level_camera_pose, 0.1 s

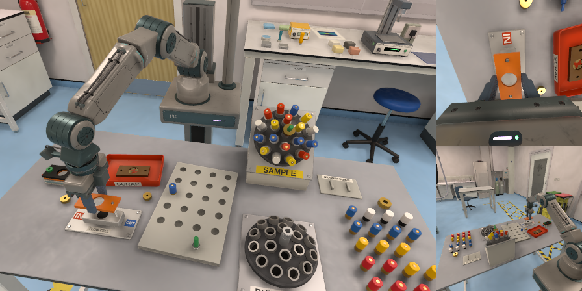R -289 559 437, -1 100 0, 12 0 99, 46. Camera 653, 3 63 77, 100 -5 0
R428640359499600500512500599046

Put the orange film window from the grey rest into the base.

R428643359500600499513501599043
